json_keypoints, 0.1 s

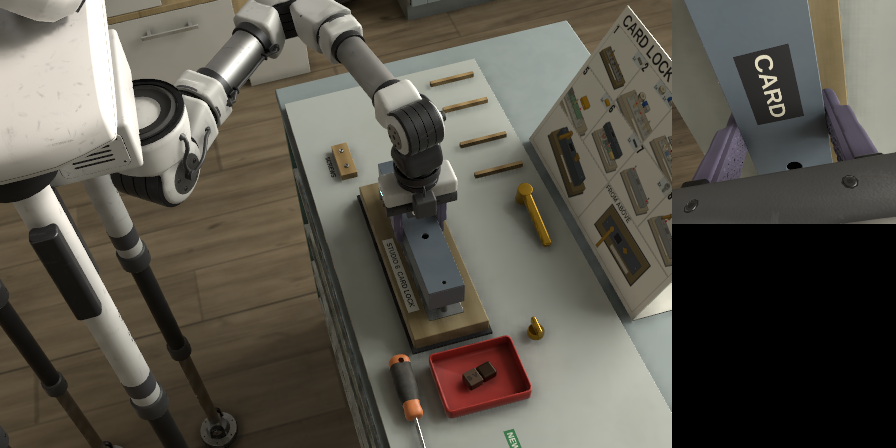R 608 -85 952, 0 0 -100, 100 -1 0, 56. Base. Camera 374 -912 2013, 8 64 -77, 97 -24 -10
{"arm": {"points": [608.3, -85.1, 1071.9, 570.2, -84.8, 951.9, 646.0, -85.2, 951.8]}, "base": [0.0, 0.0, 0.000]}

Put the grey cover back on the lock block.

{"arm": {"points": [608.3, -85.1, 1070.4, 574.9, -84.8, 950.4, 641.3, -85.2, 950.3]}, "base": [-0.1, -0.1, 0.000]}
